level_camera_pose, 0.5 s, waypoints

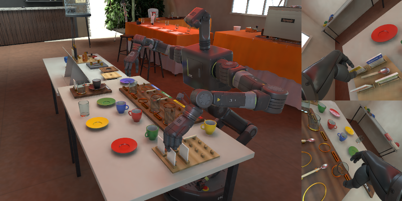R -112 469 1505, 0 100 0, -54 0 -84, 72, tips 15 3 124, 24 90 125, 6 90 125, -10 40 66, -21 39 59. L 90 540 769, -3 100 -2, 86 4 52, 5, tips 15 -32 125, 15 -61 126, 6 -44 74, -10 -40 66, -21 -39 59. Base. Camera 622, 1 40 91, 100 -1 0
R472617626500600500446500416072t500500500i500500500m500500500r500500500l500500500 L522635442497600498586504552005t500500500i500500500m500500500r500500500l500500500 B500500500

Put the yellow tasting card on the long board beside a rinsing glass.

Rm500499500r500501500l501500500 L522637442497600498586504552000t500490500i501510500r500499499
